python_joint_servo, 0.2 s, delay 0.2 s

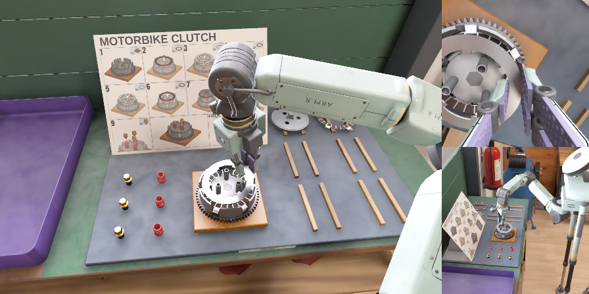R joints 46 115 -72 113 -67 101 41, 630 89 107, 8 -14 -99, 50 -85 16, 14. Torso joints 580. Camera 225 178 590, 69 -7 -72, -10 -100 0
arm.servo_j([0.805, 2.005, -1.258, 1.974, -1.166, 1.769, 0.721])
arm.gripper.move(0.014)
torso.move(0.580)

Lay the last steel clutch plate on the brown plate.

arm.servo_j([0.806, 1.985, -1.287, 2.003, -1.192, 1.740, 0.734])
arm.gripper.move(0.007)
